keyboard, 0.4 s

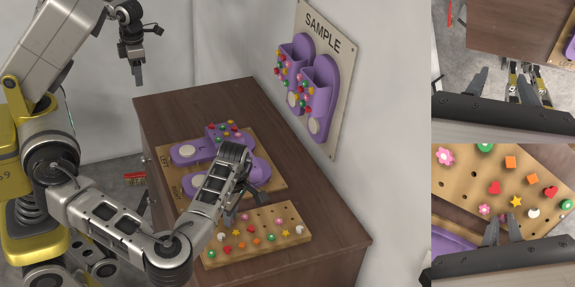R 36 907 780, 0 100 0, -45 0 -89, 17. L -240 780 1235, 0 100 0, 31 0 -95, 56. Base. Camera 920, 0 65 76, 100 0 0

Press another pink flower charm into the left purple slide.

R> a3 r39 w26 e1 x17
